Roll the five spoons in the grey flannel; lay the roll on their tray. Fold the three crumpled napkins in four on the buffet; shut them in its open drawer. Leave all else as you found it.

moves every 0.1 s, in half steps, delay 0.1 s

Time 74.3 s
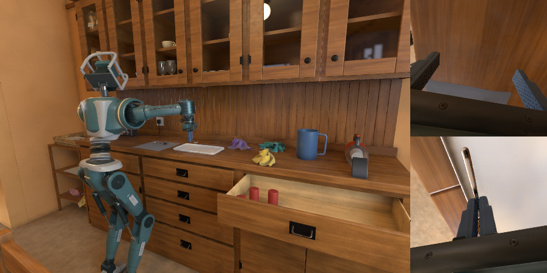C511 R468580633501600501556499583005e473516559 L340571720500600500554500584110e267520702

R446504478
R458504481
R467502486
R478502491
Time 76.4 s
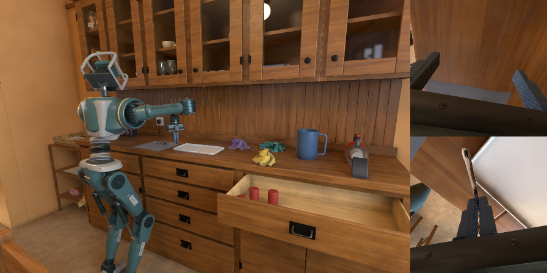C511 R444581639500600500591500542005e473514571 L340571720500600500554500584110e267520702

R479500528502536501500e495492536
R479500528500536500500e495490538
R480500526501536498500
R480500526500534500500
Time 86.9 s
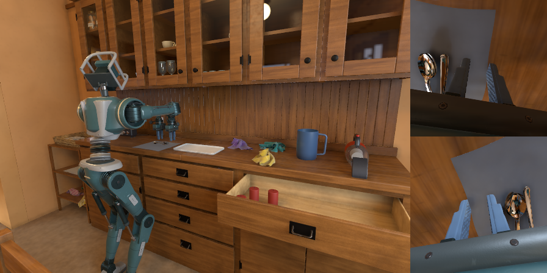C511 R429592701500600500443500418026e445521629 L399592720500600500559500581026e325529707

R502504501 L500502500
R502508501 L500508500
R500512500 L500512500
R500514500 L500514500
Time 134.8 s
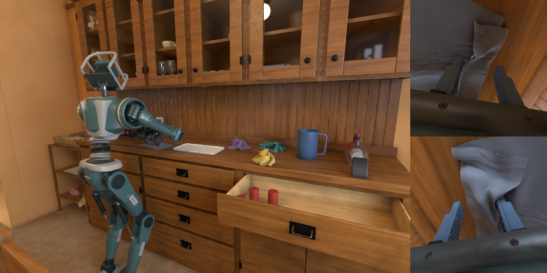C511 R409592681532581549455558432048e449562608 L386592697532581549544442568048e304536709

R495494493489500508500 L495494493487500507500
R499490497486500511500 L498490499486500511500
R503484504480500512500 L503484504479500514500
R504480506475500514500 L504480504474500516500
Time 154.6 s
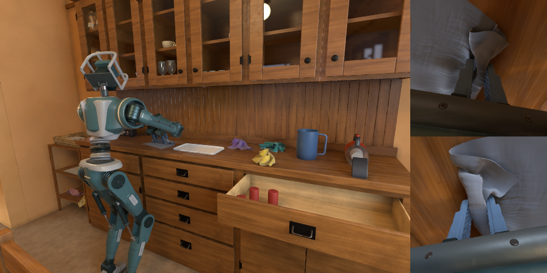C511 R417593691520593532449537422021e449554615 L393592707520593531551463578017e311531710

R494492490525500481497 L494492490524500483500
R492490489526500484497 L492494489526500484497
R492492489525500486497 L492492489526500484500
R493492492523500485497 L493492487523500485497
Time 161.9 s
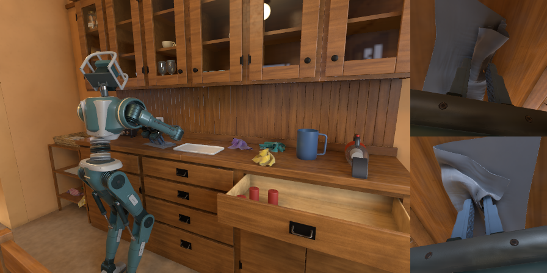C511 R411593683529585544453553429015e450560609 L390592702529585545546447571024e307534709

R492478489500500500540 L492478489499500502532
R496480491495500502500 L493480492496500504500
R503484495490500506500 L495486497490500506500
R510488498483500512500 L493490505483500512500
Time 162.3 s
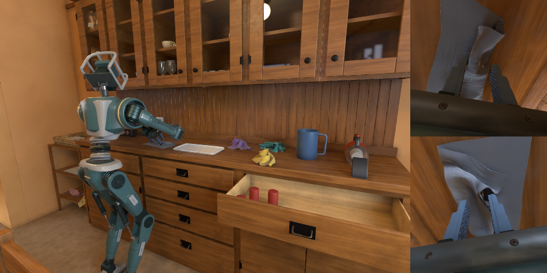C511 R410589681528586542453551428034e450559610 L388588700527586543547449572040e307532710

R513490500477500515500 L491490509477500515500
R514488503473500518500 L493488510471500517500
R515486501470500519500 L491488509470500519500
R515484501470500519500 L491488509472502520500
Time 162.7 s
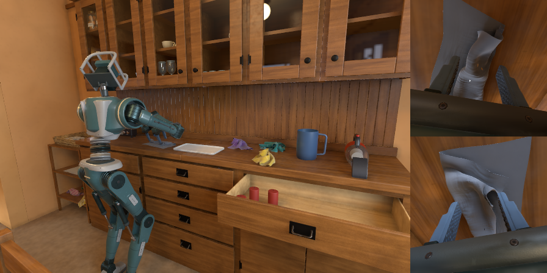C511 R413586682518595526448532421055e450556612 L387586702517595526552469580056e306529710

R513486500473500518500e500476518 L491488509473502518500
R513486500476500517500e505468516 L494488508474500516500e510486498
R512486499478500516500e506464514 L495488506478500513500
R509490500484500510500e505468512 L496490504484500510500
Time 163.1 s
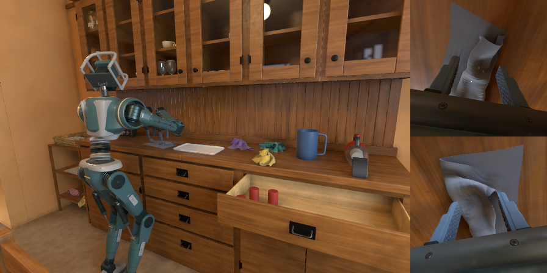C511 R416583682504600507445508417055e450551616 L385583704504600506555492583056e308527710

R506494501490500506500e503480508 L496494503490500506500
L497498501496500504500
L499500502
R500500500500500500500
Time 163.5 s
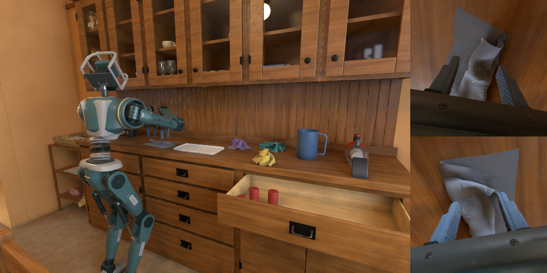C511 R417582682500600500445500416055e451546617 L384582704499600500556501583056e309526710

hold
hold
R499500497500496500500e504492500 L498502499500504500500
R498502495500490500500e510482498 L496502498500510500500
R500502491500482500500e511482496 L495502497500520500500
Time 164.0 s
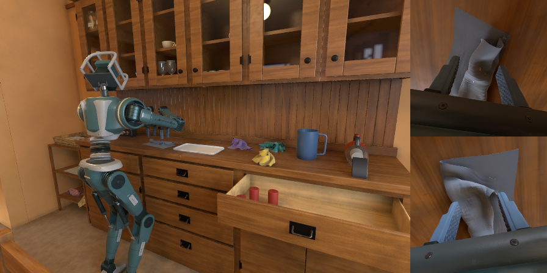C511 R417582681500600500447500415055e451546617 L384582704499600500557501582056e309526710

R497504487500474500500e511488492 L492504498500526500500
R496504485500468500500e511492492 L490504497500532500500
R496502485500466500500e513486491 L488504496500536500500
R496504485500466500500e513482491 L489504495501536498500
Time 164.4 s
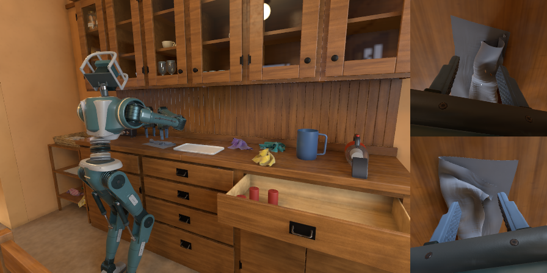C511 R416583679500600500465500406055e454543616 L382583703500600500573501568056e308526710

R497504483500466500500e512486490 L489504495501534498500
R496504482500466500500e509492491 L488504496500534500500
R496504482498466499500 L488504496500536500500
R496504485500466500500 L488504496500536500500
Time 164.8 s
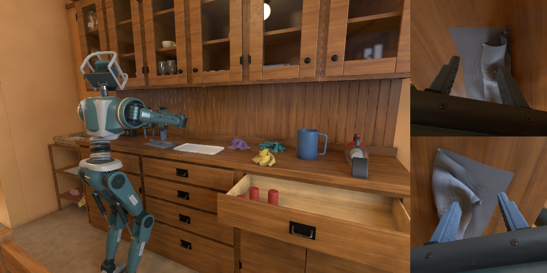C511 R415584675500600500490500400055e456540613 L380584702500600500589500546056e305526710

R496504485500466500500 L489504495500536500500
R497506483500466500500 L489504495500536500500
R496506485500466500500 L489506495500536500500
R496508487500466500500 L491508496500534500500
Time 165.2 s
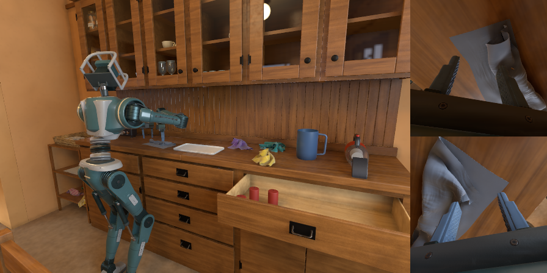C511 R415585671500600500516500401055e458540611 L377585701500600500598500520056e303527710

R496508487498468499500 L492510494500534500500
R496510487498468499500 L492510494500536500500
R496510487500466500500 L492510494502536501500
R496512487500466500500 L492512494502536501500
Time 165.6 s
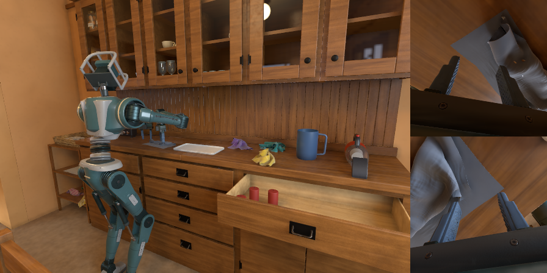C511 R414587669501600500540499408055e459540610 L375587700500600500600500494056e301528710

R496512487499468502500 L493512492500536500500
R495510488499468502500 L492510494500534500500
R495510488500468500500 L492510494500534500500
R496510487500470500500 L494510495500532500500e496498500
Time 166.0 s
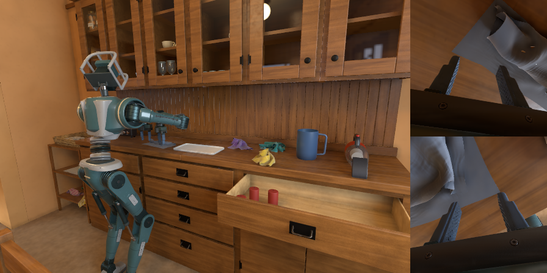C511 R412589666500600499562500421055e460541608 L374589699500600500595500468056e300529710

R496508489500472500500 L494510495500530500500e496498500
R497506492500480500500 L496506496500522500500e496500500
R498504495500488500500 L497504496500514500500
R499502497500494500500
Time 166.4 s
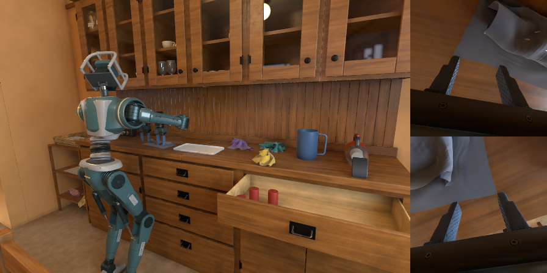C511 R412591664500600499575500434055e460541607 L373591698500600500586500450056e299529710

L500502500500502500500
hold
L500500500
L500500500
R499504502 L497504501
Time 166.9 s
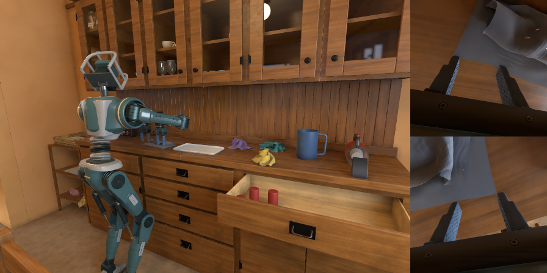C511 R412591663500600499576500435055e460541607 L373591697500600500585500448056e299529710

R498510504 L493508501500502500500
R496516503500502500500 L491514500
R496518503502504501500 L491516500500502500500
R498518504 L493516501
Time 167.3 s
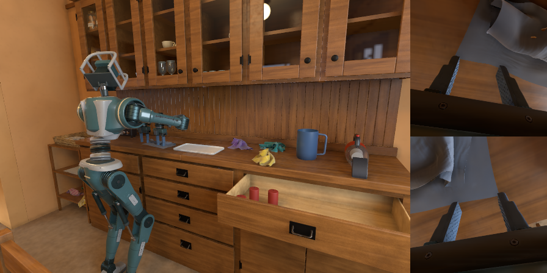C511 R411593664500600500575500434055e460542607 L371593698500600500585500447056e298530710

R501516503 L497514501
R500512500 L500512500
R500510500 L500510500
L500506500
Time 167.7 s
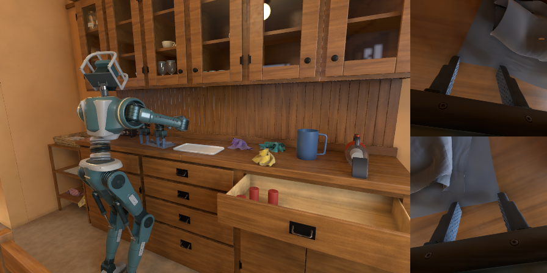C511 R411596664500600500575500434055e460544607 L371596698500600500585500447056e297531710

hold
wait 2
R500502500 L500502500
R500506500 L500504500
R500508500 L500506500
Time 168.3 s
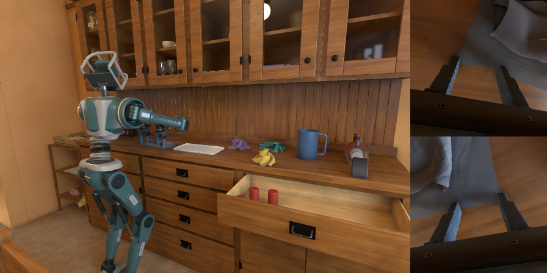C511 R411597664500600500575500434055e459544606 L370597698500600500585500447056e297531710

R500506500 L500506500
R500508500 L500506500
R500508500500500500494 L500506500498500499494
R497506501 L503506499
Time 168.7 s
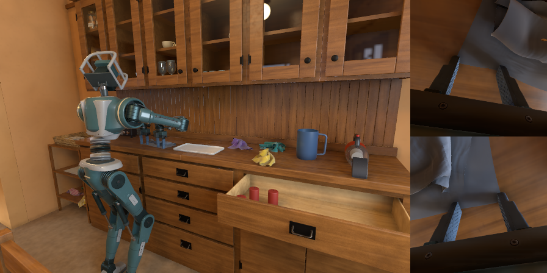C511 R411597664500600500575500434055e459544607 L371597698500600501585500447056e297532710

R496506503499500502494 L504506497
R496506503 L504506496499500502494
R496506503500500500494 L504506496
R496506504 L504504496498500499494
